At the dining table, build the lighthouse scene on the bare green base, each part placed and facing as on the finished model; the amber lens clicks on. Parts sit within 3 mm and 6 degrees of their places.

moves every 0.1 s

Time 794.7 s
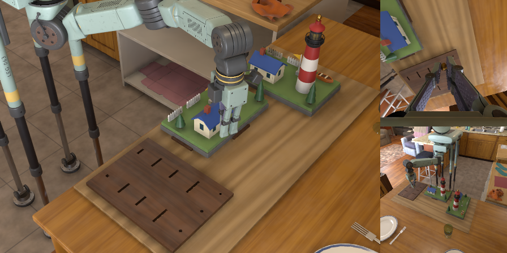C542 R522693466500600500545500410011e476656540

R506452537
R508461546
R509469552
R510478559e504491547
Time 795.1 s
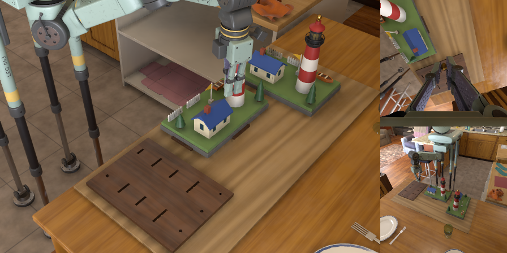C542 R525677481500600500545500410011e476647552

R510485560
R510491561
R510491562
R510491562
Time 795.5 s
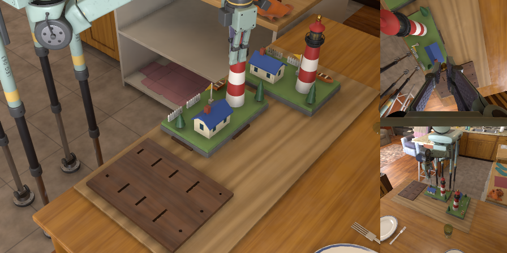C542 R529671509500600500545500410011e476645573

R510491561
R510493560
R509494556
R507498545
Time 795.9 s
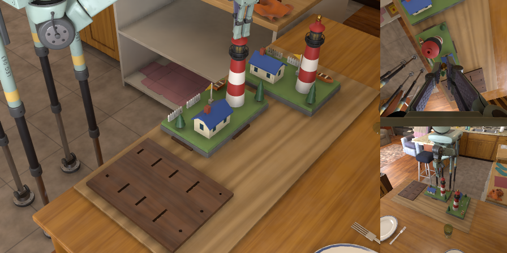C542 R533668533500600500545500410011e473644589

R505501529
R503502514
R501501504
hold
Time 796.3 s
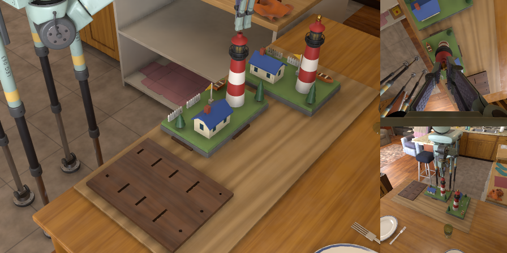C542 R535668541500600500544500410011e471644594

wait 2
R500502500
R500504500500500499500
R500505500
R500504500
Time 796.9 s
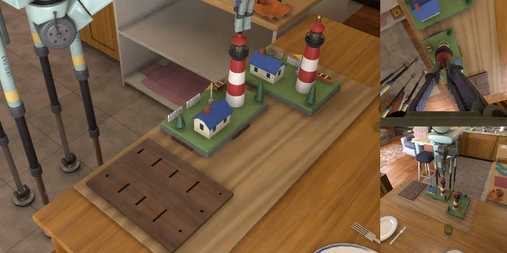C542 R535669541501600500545500411011e471645595

R500505500
R500505500
R500505500
R500504500
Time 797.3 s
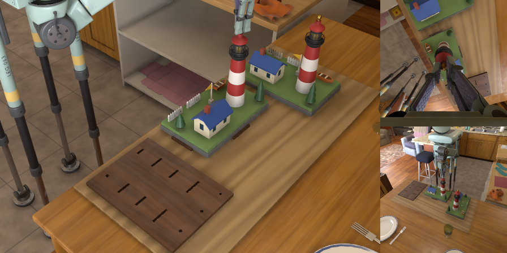C542 R535671541501600500544500410011e472646596

R500503500
hold
hold
R500500500500500500512
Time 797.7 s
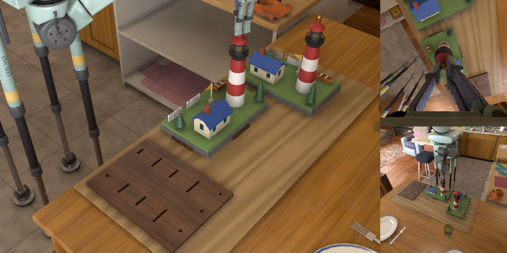C542 R534672541501600500545500410011e472646596

hold
hold
hold
hold
hold
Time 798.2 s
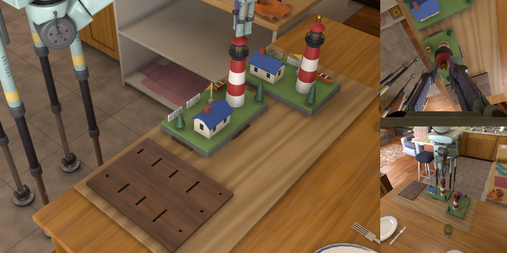C542 R535672541501600500545500410023e472646596

R500491500
R498482499500500500510
R490479493
R480484486500500500530
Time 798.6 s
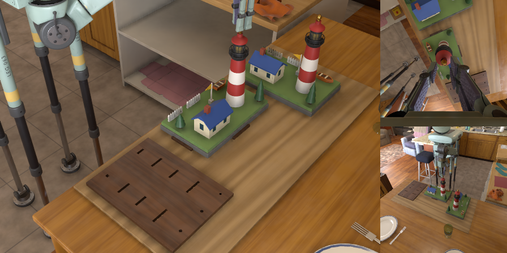C542 R533666540501600500545500411031e471644594

R468489478
R460493474500500500535
R458496472500500501500
R462499474500500501523
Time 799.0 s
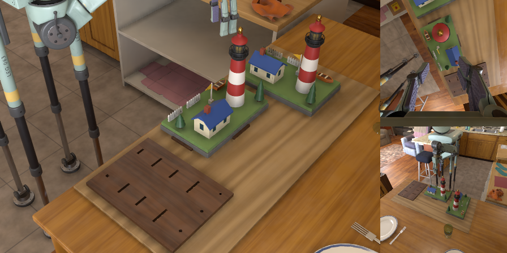C542 R519663530501600500545500410066e468640595

R471503480
R480505487
R490504494
hold
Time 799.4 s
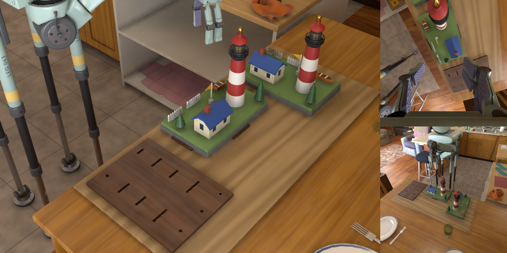C542 R509664524501600501545500410080e467639596

hold
hold
hold
hold
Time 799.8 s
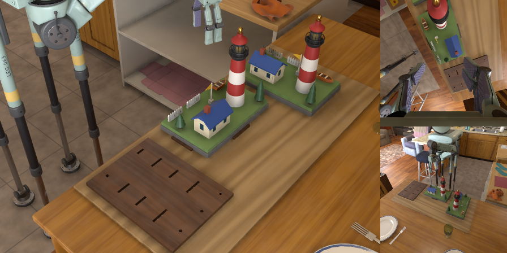C542 R509664524501600500545500410080e467639596

hold
hold
hold
hold
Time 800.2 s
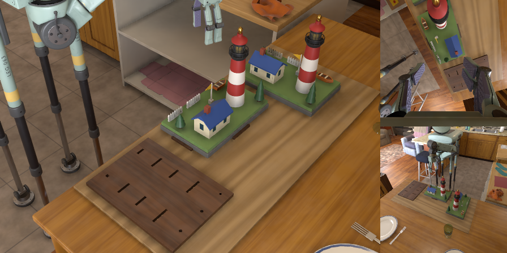C542 R509664524500600500545500410080e467639596

hold
hold
hold
hold
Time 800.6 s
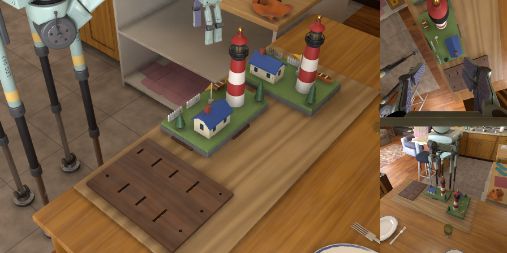C542 R509664524500600500545500410080e467639596

done
